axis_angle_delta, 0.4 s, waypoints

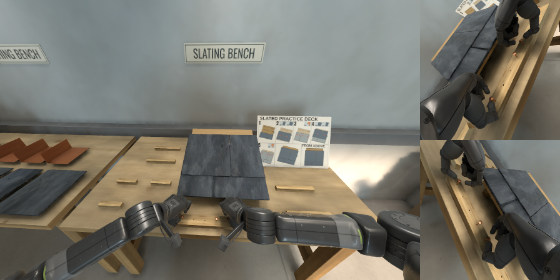R 424 -50 810, 16 -4 -99, 84 54 11, 10, tips 17 29 106, 18 65 108, 6 43 74, -10 40 66, -21 39 60. L 425 136 810, 16 4 -99, -84 53 -12, 11, tips 18 -29 106, 18 -66 108, 6 -43 74, -10 -40 66, -21 -39 60. Base. Head 3 28. Camera 120 5 1366, 84 5 -53, 5 -100 0

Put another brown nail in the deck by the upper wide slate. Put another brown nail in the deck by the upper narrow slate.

right position: -0.2 0.0 -1.2; gripper: 1.0; thumb: 0.1 -0.1 0.0; index: 0.0 0.0 0.0; middle: 0.0 0.0 0.0; ring: 0.0 0.0 0.0; little: 0.0 0.0 0.0
left position: -0.2 0.0 -1.2; gripper: 1.1; thumb: 0.0 0.0 0.0; middle: 0.0 0.0 0.1; ring: 0.0 0.0 0.1; little: 0.0 0.0 0.0
base: 0.0 0.0 0.0
head: 0.0 0.1
